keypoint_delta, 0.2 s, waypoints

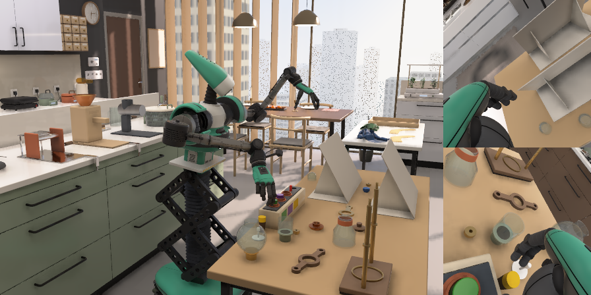R 178 570 1620, -1 100 0, 29 0 -96, 46, tips 15 16 124, 24 77 125, 6 77 125, -10 40 66, -21 39 59. L 471 295 2398, 0 100 0, -90 0 44, 96, tips 15 12 123, 21 -106 124, 4 -106 125, -13 -107 122, -28 -104 102. Base. Camera 1470, 0 21 98, 100 0 0

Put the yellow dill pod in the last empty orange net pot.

R482516475497501495502501506t500500500i500499500m500500500r500501499l500500500 B500500500
